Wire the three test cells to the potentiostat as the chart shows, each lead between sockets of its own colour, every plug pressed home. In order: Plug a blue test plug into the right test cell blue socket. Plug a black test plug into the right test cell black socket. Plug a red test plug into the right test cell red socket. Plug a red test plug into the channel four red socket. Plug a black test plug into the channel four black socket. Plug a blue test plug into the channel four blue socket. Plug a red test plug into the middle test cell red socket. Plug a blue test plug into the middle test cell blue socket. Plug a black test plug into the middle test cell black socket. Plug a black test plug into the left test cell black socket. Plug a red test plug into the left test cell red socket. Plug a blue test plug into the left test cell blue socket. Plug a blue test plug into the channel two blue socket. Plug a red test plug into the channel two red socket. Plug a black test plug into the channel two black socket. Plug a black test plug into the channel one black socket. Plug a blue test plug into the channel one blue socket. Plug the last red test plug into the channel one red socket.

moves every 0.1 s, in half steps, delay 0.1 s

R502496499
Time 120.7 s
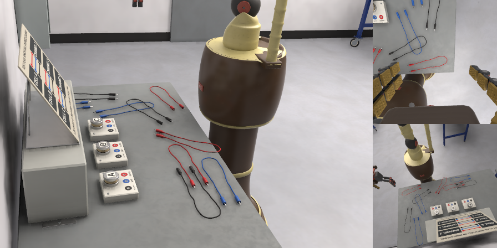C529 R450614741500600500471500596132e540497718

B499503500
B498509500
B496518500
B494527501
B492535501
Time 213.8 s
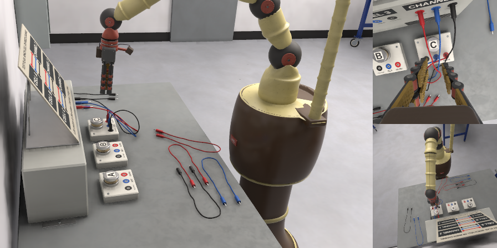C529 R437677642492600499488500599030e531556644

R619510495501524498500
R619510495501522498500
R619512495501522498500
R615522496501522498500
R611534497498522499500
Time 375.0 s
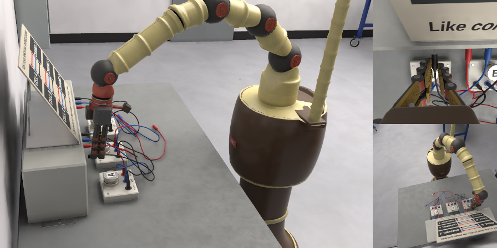C529 R441692545491600497469500595012e530577597

R492498500
R490496499
R490492499
R488490499
R486490498
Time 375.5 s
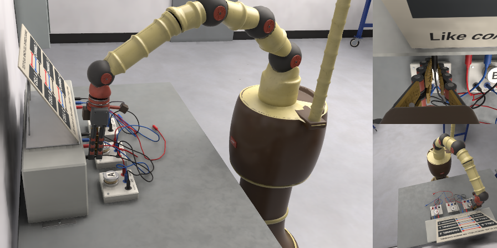C529 R439692544492600497469500595012e528580596

R486490498
R484490498
R480490497
R478490496
R480490497
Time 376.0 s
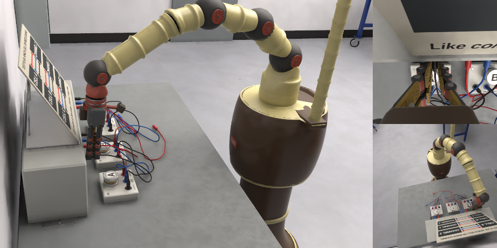C529 R438692543493600497469500595012e527582596

R478490496
R501498502499500502500
R503496503499500502500
hold
hold
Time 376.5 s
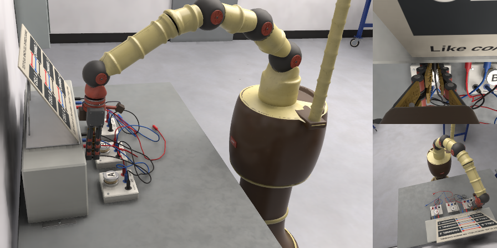C529 R437692543493600497468500595012e526583595

hold
hold
hold
R505496505
hold
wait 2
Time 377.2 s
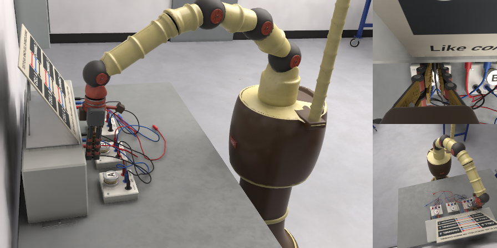C529 R437692543493600497468500595012e527582596

R505496503500500500511
hold
hold
hold
hold
hold
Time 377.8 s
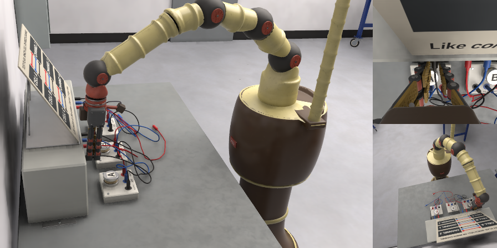C529 R438692544493600497468500595022e527581596

hold
hold
hold
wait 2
R503496505
R502496507
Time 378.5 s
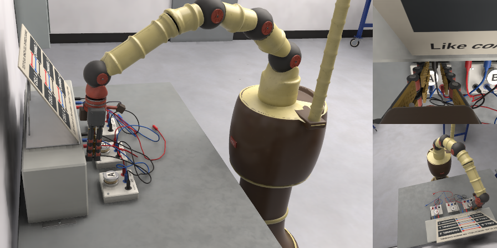C529 R438692543493600497468500595023e527582596

hold
hold
hold
R509470506500500500507
R513444512
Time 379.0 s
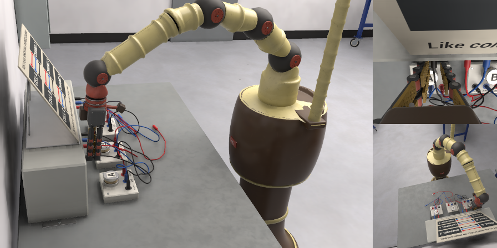C529 R438692544493600497468500595023e527582596

R518424532500506500500
R521428560501514498500
R515446591500522500500
R509472614500528500500
R508492624501532498500
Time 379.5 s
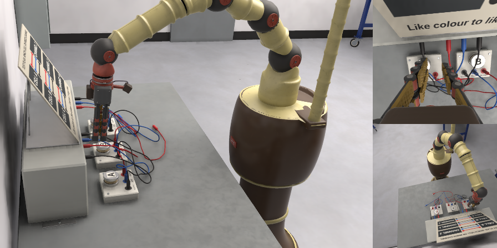C529 R442677556492600498477500597030e533567604

R504500623501534498500
R502506623501534498500
R504504623501536498500
R504504625502536501500
R504504625502534501500
